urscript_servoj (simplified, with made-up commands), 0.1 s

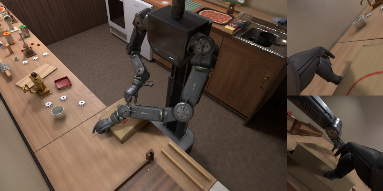R joints -7 32 -56 127 -44 -52 72, 353 -26 89, 45 26 -85, 86 13 50, 38, tips 15 2 104, 12 68 106, 5 37 63, -8 34 55, -18 33 50. L joints 40 19 -71 81 -2 -40 58, 579 -16 48, 32 -13 -94, -86 37 -35, 42, tips 9 -4 105, 12 -81 106, 6 -37 62, -8 -34 55, -18 -33 50. Torso joints 851. Base. Camera 803 592 970, -46 -51 -73, -74 67 -1
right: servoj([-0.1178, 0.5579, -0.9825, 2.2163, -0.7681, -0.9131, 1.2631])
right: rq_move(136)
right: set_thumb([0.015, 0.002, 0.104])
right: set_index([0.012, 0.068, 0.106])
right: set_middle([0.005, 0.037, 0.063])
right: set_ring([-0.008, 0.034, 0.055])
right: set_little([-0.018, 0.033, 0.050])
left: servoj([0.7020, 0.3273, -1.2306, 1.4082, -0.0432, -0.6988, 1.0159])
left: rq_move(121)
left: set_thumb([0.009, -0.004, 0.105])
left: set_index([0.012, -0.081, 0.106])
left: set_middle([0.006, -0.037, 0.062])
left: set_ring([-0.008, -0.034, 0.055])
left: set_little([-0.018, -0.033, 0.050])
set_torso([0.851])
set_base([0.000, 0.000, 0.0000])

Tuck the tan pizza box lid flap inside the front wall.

right: servoj([-0.0372, 0.5474, -0.9717, 2.2012, -0.5139, -0.9914, 1.1697])
right: rq_move(185)
right: set_thumb([0.011, 0.016, 0.104])
right: set_index([0.013, 0.069, 0.106])
right: set_middle([0.005, 0.037, 0.062])
right: set_little([-0.017, 0.033, 0.049])
left: servoj([0.7003, 0.3261, -1.2301, 1.4124, -0.0437, -0.7067, 1.0182])
left: rq_move(87)
left: set_thumb([0.015, 0.007, 0.104])
left: set_middle([0.005, -0.037, 0.062])
left: set_little([-0.017, -0.033, 0.049])
set_base([0.000, 0.000, 0.0002])
